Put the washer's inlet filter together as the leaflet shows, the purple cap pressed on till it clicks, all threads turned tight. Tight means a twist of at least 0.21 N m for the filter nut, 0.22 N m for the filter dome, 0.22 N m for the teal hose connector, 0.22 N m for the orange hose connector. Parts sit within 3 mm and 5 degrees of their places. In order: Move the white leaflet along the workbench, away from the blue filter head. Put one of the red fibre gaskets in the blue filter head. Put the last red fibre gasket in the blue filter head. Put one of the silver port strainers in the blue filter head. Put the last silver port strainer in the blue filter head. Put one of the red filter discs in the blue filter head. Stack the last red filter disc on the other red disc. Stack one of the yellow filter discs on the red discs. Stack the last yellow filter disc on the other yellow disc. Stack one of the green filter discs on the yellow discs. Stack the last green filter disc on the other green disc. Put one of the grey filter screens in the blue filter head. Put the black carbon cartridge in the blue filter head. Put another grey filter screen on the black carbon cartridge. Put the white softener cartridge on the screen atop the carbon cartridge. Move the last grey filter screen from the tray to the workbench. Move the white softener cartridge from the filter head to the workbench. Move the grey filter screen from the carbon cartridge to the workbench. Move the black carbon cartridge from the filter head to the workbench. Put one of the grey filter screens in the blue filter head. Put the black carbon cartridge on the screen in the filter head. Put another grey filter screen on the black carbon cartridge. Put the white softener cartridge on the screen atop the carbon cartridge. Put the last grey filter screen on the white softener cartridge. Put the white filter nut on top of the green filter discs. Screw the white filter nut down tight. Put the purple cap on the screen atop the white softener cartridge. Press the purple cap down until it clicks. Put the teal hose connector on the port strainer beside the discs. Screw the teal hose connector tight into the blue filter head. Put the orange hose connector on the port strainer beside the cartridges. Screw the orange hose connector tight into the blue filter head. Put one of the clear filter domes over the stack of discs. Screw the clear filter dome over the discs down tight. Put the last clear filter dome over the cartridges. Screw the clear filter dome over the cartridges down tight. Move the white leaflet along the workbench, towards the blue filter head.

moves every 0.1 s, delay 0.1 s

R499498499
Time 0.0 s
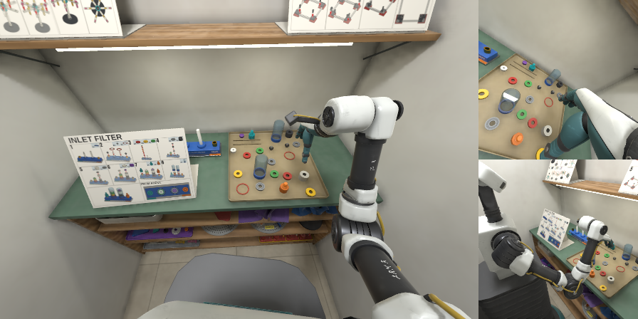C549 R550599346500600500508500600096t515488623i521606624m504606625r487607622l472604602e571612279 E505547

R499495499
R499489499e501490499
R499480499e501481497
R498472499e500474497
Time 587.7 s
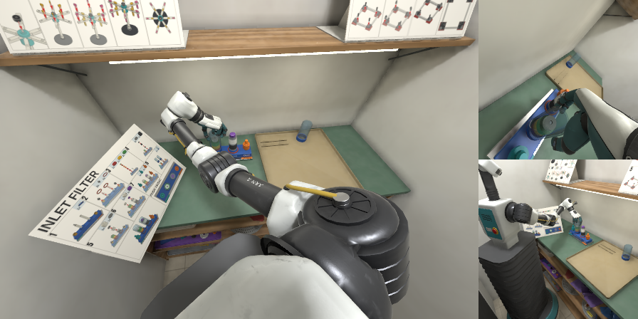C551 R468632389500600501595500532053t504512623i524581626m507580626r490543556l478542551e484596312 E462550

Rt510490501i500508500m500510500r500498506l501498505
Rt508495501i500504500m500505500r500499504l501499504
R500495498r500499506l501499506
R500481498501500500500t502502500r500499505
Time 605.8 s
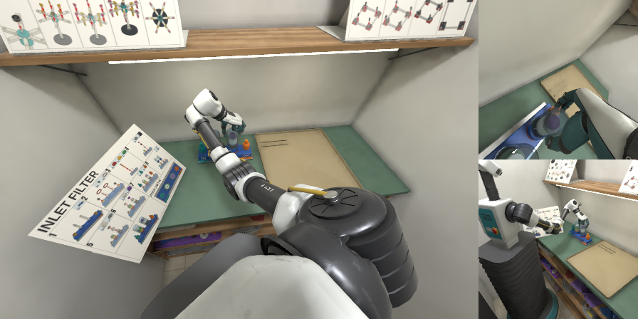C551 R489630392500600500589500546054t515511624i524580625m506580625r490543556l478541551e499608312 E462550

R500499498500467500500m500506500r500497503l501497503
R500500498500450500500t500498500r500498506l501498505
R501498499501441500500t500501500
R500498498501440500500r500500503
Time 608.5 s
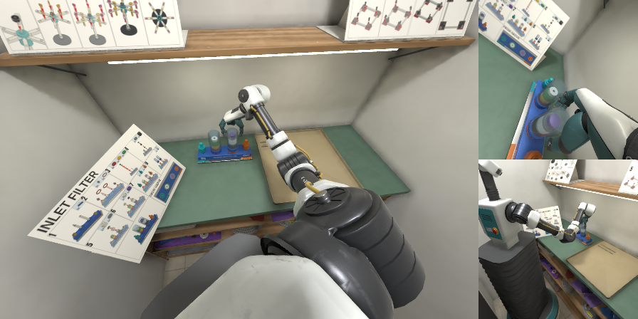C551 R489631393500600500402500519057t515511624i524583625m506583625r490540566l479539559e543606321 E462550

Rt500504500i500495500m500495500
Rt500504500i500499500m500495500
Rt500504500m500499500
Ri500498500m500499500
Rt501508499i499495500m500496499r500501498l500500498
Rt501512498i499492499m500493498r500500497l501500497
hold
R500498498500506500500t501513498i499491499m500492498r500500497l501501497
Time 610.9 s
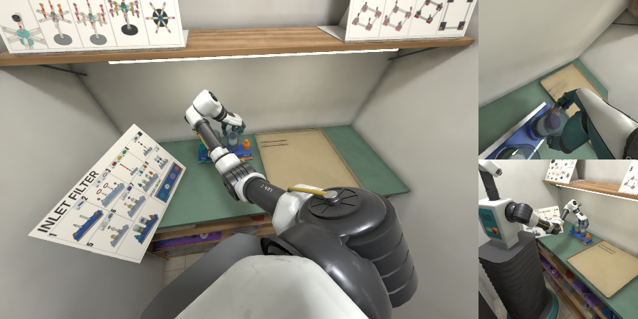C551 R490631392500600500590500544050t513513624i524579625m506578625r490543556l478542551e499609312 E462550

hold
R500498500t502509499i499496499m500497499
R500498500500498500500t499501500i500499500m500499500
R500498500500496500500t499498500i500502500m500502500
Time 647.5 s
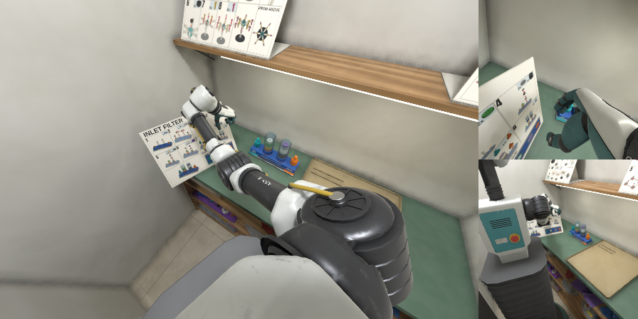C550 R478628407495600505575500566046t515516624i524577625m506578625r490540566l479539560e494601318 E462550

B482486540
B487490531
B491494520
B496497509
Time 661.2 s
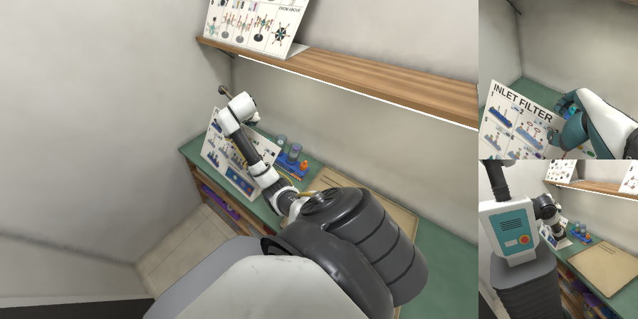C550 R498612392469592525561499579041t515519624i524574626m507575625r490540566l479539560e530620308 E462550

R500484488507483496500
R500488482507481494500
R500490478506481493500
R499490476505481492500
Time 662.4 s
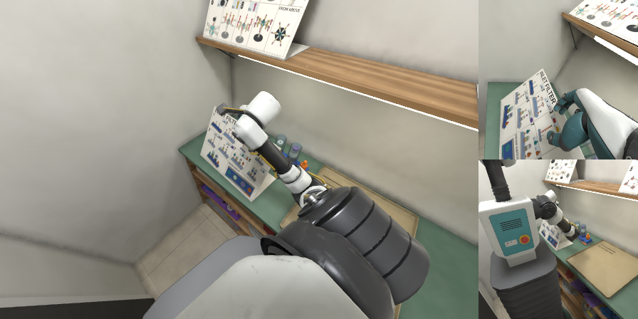C550 R499602368487598514488485598041t515519624i524574626m507575625r490540566l479539560e555617307 E462550

R497495486492483489500
R496497491491483490500
R496497495493487492500
R497498497496493496500
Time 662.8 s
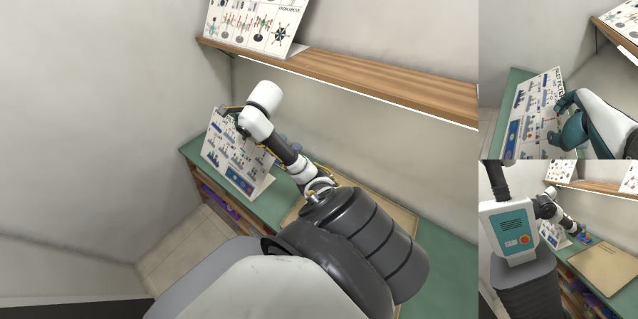C550 R499602363499600502465498594041t515519624i524574626m507575625r490540566l479539560e557611313 E462550

hold
hold
hold
hold
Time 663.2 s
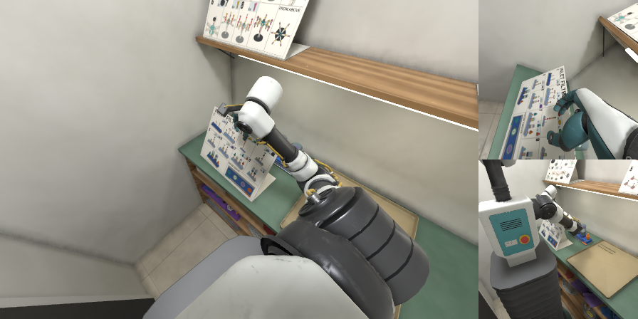C550 R499602363500600500463499593041t515519624i524574626m507575625r490540566l479539560e558610313 E462550

hold
R497499499
R496499500
hold
hold
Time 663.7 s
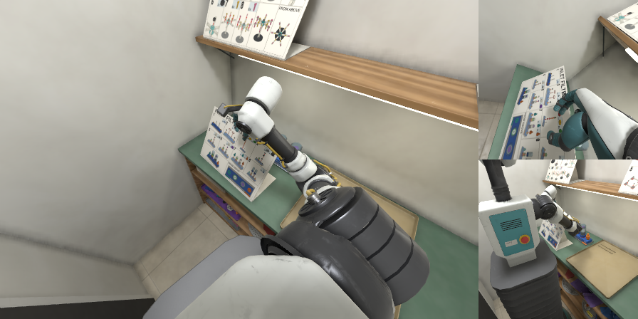C550 R499602363500600500464499593041t515519624i524574626m507575625r490540566l479539560e556612313 E462550

hold
hold
hold
hold
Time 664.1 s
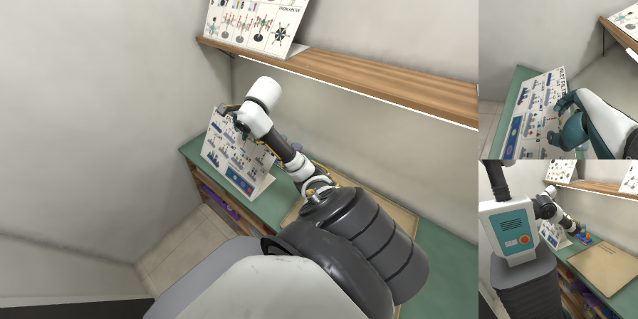C550 R499602363500600500464499593041t515519624i524574626m507575625r490540566l479539560e556612313 E462550

hold
hold
hold
hold
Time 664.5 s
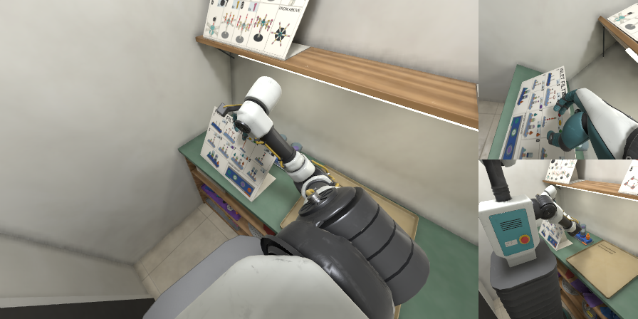C550 R499602363500600500464499593041t515519624i524574626m507575625r490540566l479539560e556612313 E462550

done
